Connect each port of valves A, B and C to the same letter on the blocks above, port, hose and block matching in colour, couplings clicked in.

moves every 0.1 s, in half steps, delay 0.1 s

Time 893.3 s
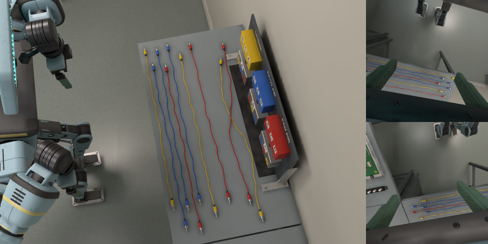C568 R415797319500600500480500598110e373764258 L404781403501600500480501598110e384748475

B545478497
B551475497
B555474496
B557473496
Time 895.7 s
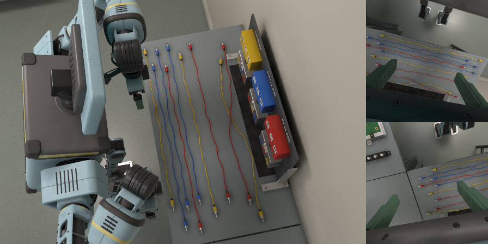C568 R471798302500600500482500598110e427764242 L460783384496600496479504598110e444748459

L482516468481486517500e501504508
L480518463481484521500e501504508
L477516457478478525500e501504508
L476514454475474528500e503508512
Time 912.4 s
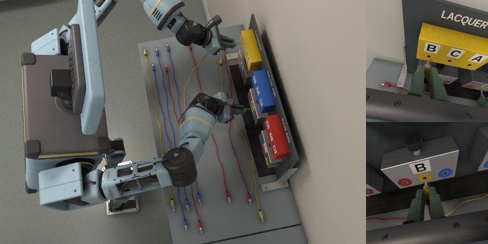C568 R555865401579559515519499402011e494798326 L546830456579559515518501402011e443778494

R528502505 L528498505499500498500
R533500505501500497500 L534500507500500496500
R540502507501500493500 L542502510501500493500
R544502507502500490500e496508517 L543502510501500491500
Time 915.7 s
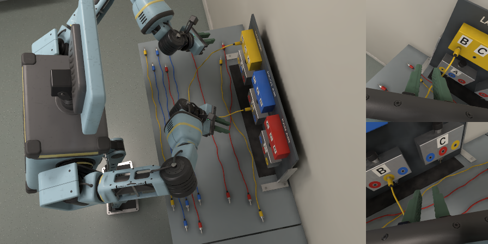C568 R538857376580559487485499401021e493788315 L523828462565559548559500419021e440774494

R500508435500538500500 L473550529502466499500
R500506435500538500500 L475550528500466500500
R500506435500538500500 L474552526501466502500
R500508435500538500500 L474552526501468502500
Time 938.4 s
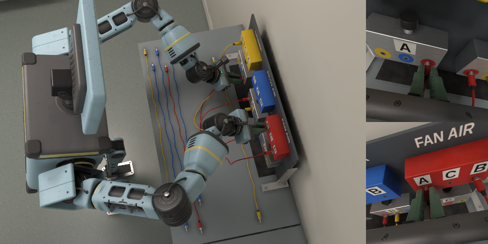C568 R566832369579560516519500402011e489779294 L553864434580559515519500402011e462799478

R496500500498500501513 L496500500501500502513
L496500500
Le501492497
hold
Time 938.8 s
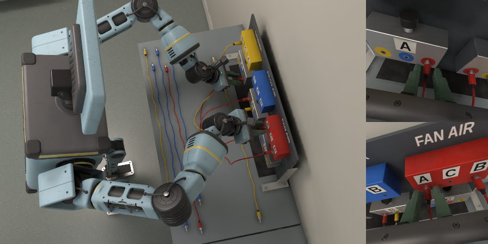C568 R566832369579560515520500402024e488779294 L553864434579559515519500402024e462799478

R497498499501500502503 L497498499500500500507
R481484495 L481484495
R458470490500502500500e483470481 L459466491
R438462477500512500500 L442442488
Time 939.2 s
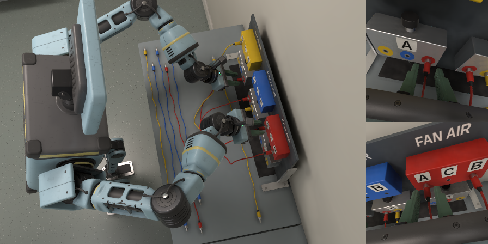C568 R563830368578560516519500402027e488778292 L550862434579559515519500402031e461797478

R428466459500524500500 L434428489500498500500
R435476441500532500500 L441418490500490500500
R451490421500538500500 L452416495500480500500e487444495
R477500405498538501500 L460416498500470500500e496442480
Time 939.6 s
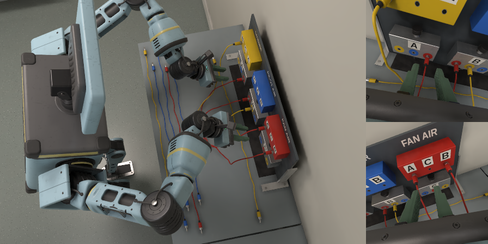C568 R549823358580560501501500400027e483771287 L537846432579559519524500403031e456788483

R498504399498538501500e488494483 L464416502501464502500e498444470
R510504398500538500500e487502469 L469418509501462502500
R518508399500538500500 L470428522501462502500
R522508399499538498500 L479458548502462499500
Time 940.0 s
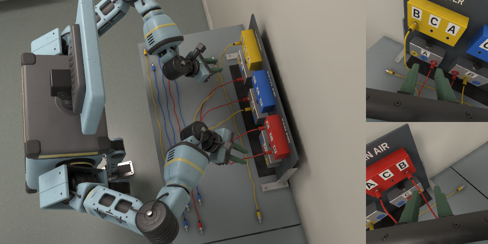C568 R548824336577560478473500404027e479769280 L529828433571559538547500412031e455776478

R524514405499538498500e501524476 L488498575502462499500
R528528412498538501500e509538481 L498534586500462500500
R531542419498536501500 L504548581500462500500
R527560436500536500500 L504562570501462502500
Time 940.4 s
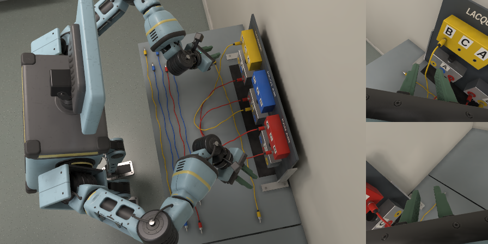C568 R554828316568559457447499415027e479775274 L527829448558558557570500429031e454775479

R522574454499534498500 L505568561501462502500
R517584478497532499500 L507576547502462499500
R514588496499532498500 L509584531502464499500e536552467
R514590507500534500500 L508588514500464500500e539554455
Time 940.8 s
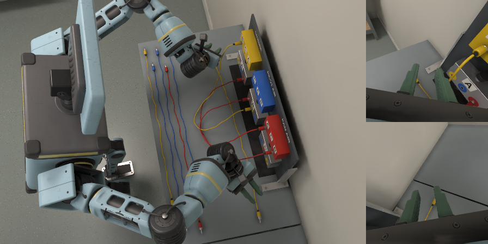C568 R558844308556558441428499431027e485784279 L529844460539558571587501451031e459785478

R515590509500536500500 L509584501500464500500
R516586511500536500500 L508582492502466499500
R517584508499536498500e525568583 L504582489500466500500
R516582506499536498500 L503580492500466500500
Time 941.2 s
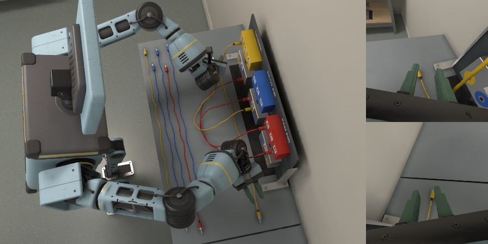C568 R561864310538558428412499453027e493798294 L530863460519558579597501476031e467798467

R511578504500534500500 L502578495500468500500
R504566500500528500500 L500564496502474499500
R501550497499522498500 L497548497502480499500
R499526498 L497526499499490498500
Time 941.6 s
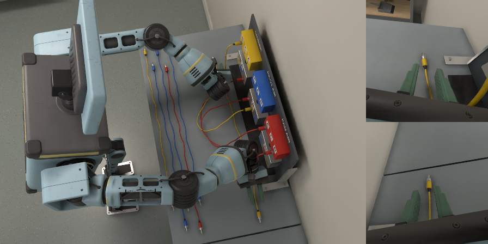C568 R563879310520557421403499475027e495814311 L530878459501557582600501498031e471813455

hold
hold
hold
hold
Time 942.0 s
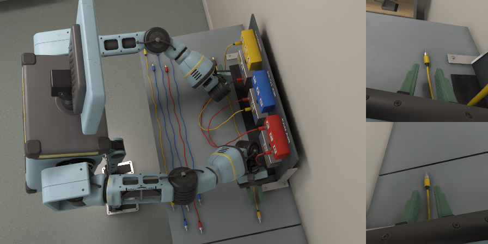C568 R563881310519557420403500477027e495818315 L530880459499558582600500501031e471816453

hold
R501500497500500500496 L500502504501500502495
R505506481 L499506522
R510512463 L498514540e495500519
R512520458501500502500 L499520548503500501500e493504520
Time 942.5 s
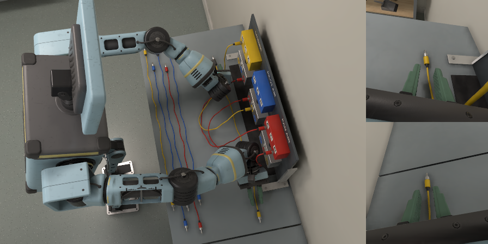C568 R563882309519557420403500477023e495818314 L530881461499558582600500501026e471817454

R509524461 L501524543503502501500e494512516
R505526472500498500500 L499526533e495514513
R504520483 L500520520e496510506
R501512493 L499512507
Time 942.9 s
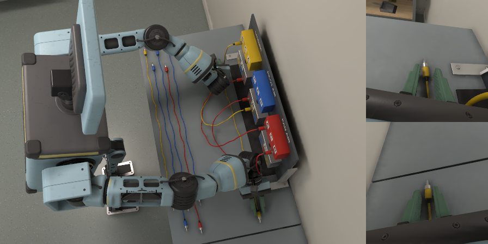C568 R566886301519557420403500477023e494821311 L530885470500557582600501500026e470818457

L501504502
hold
R500500500500500500477 L500500500500500500474
hold
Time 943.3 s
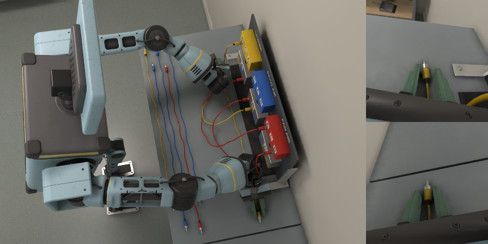C568 R566888300519557420403500477023e494822311 L530887471500557582600501500026e470819457

hold
hold
hold
hold
R500478504500498500500 L501482497500502500500
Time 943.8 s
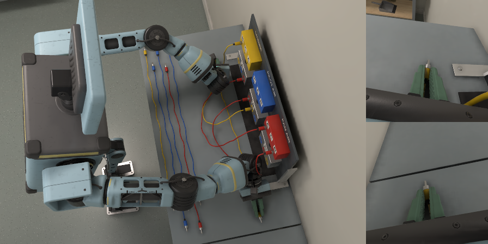C568 R566888300519557420403500477011e494822311 L530887471500557582600501500011e470819458

R499456509500492500500 L501462493500504500500
R498438510500480500500 L501442493500514500500
R494436511501470502500e499424437 L501436493498524501500
R490432513501466502500e490420432 L501430493498530501500
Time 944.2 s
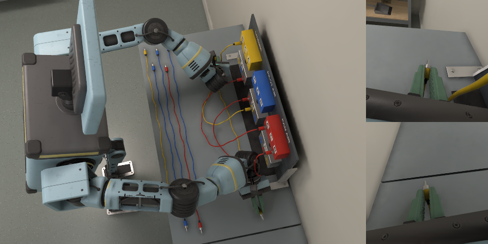C568 R565878301527557423406500466011e495814304 L530878470506557582600501492011e469814461

R487432514501464502500e488430436 L501430493500532500500
R484436513501462502500e480446428 L501430493500534500500
R483432516500462500500e476456428 L501428493498534501500
R483432520500462500500 L501428493498532501500
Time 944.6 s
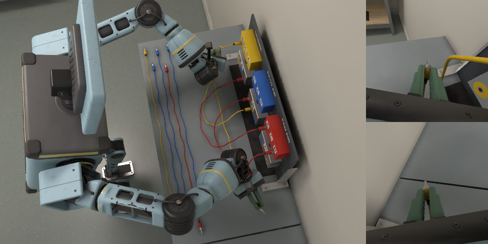C568 R563864304547558434419499442011e492799290 L531863468526557578595501468011e465800471

R483436527500462500500 L501432493500532500500e469444535
R484436533500460500500 L501428491500534500500
R483440536501460502500 L498430490500534500500
R481444543501462502500 L498430486500532500500
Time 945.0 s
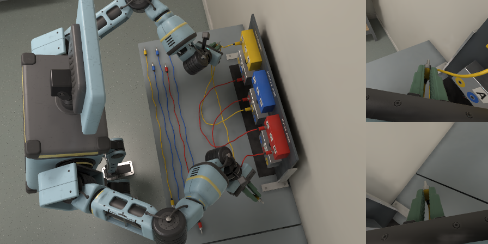C568 R559849311565558451440499420010e486790278 L531847466544558569584501445011e458787480

R482450549500462500500 L498430481498532501500
R483464557500462500500 L497432477498534501500
R484482564500462500500 L494436470500534500500
R489510566500462500500e499498498 L492442460500534500500e468468516
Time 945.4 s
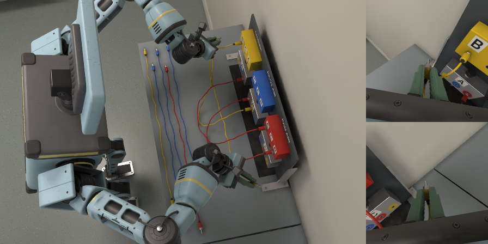C568 R555840322576559471465499406011e482785272 L530832462560558555567501426011e450779487

R496538561500462500500e504510500 L494448450500532500500e473468509
R501556548501462502500 L502462443500532500500e486478502
R505564537501460502500 L515478439498534501500
R507570527500460500500 L532508447498534501500
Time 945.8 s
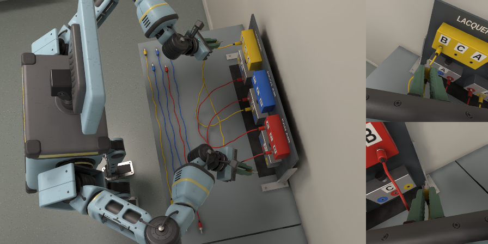C568 R554848334580559493492499400010e482786272 L529823451571558539547501412011e444773489

R509570522500464500500 L545530463500534500500
R518562532502474499500 L555538481500532500500
R528552545502484499500 L559532494498530501500
R534532540 L552520504497520499500
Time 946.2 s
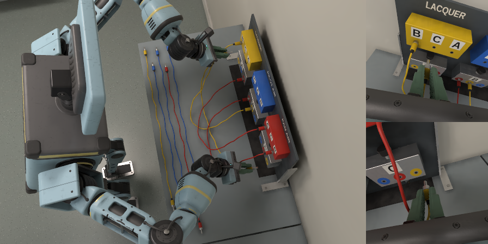C568 R557862341580559513516500401010e483795270 L539828443578559520524501403011e447777489

R536512524 L538508508499508498500
R524500509 L521500504
R507498501500500500500
L500500500500500500500
